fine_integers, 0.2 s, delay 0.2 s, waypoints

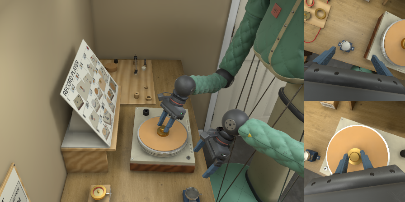R 612 97 973, 42 20 -88, 41 -91 -1, 37. L 516 335 1009, 42 -1 -91, -1 -100 0, 110. Base. Camera 826 932 1790, -15 -77 -62, -99 16 4
61166,9722,97294,-28804,-6187,-7107,3661,51643,33481,100926,30652,-100,6684,11000,0,0,0

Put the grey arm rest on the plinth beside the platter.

62359,4471,100294,-28800,-6186,-7127,3661,51607,33421,101001,30653,-101,6688,11000,2,-8,-3
